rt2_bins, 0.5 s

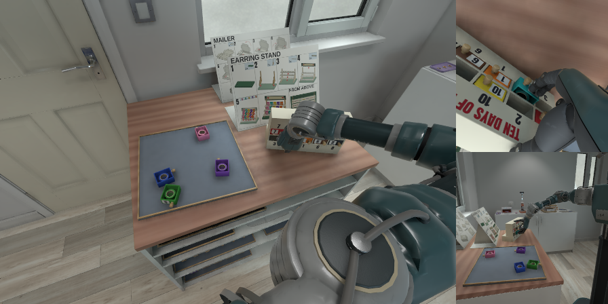R 275 -621 936, 53 -77 -35, -19 30 -94, 87, tips 15 -6 124, 24 95 125, 6 97 125, -10 40 67, -22 39 59. Base. Head -50 48. Camera 100 -64 1419, 43 -51 -74, -77 -64 0

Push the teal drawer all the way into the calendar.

0 129 126 128 117 121 128 69 127 129 128 128 128 128 128 127 128 128 128 128 128 128 128 128 128 128 128 128
